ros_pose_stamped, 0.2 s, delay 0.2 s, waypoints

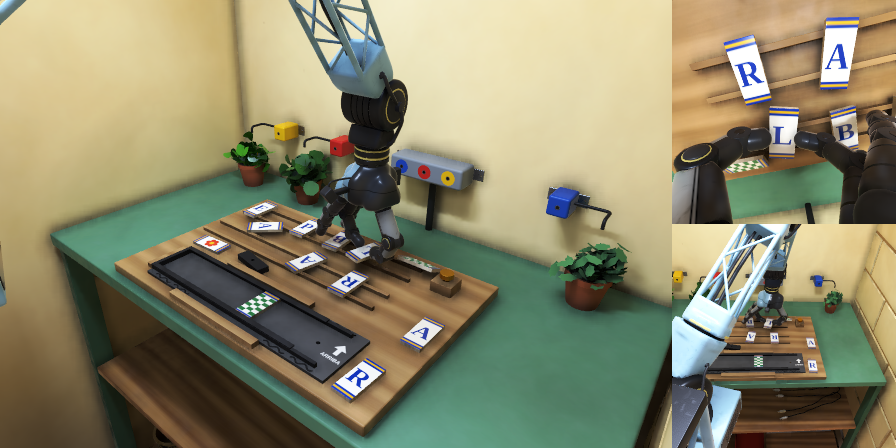R 722 -67 874, 0 2 -100, -2 100 2, 27, tips 0 -27 158, 30 111 168, 0 23 160, -30 110 168. Camera 231 -704 1330, 49 75 -45, 84 -55 1
pose: {position: {x: 0.7218, y: -0.0671, z: 0.8744}, orientation: {x: -0.008, y: 1.000, z: 0.011, w: 0.000}}
gripper: {position: 0.0268}
thumb: {thumb_x: 0.0000, thumb_y: -0.0274, thumb_z: 0.1584}
index: {index_x: 0.0303, index_y: 0.1106, index_z: 0.1677}
middle: {middle_x: 0.0000, middle_y: 0.0226, middle_z: 0.1605}
ring: {ring_x: -0.0303, ring_y: 0.1100, ring_z: 0.1679}

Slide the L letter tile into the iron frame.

pose: {position: {x: 0.6994, y: -0.0921, z: 0.8802}, orientation: {x: 0.187, y: 0.982, z: 0.014, w: -0.001}}
gripper: {position: 0.0119}
thumb: {thumb_x: 0.0000, thumb_y: -0.0240, thumb_z: 0.1568}
index: {index_x: 0.0303, index_y: 0.1117, index_z: 0.1672}
middle: {middle_x: 0.0000, middle_y: 0.0186, middle_z: 0.1585}
ring: {ring_x: -0.0303, ring_y: 0.1120, ring_z: 0.1669}
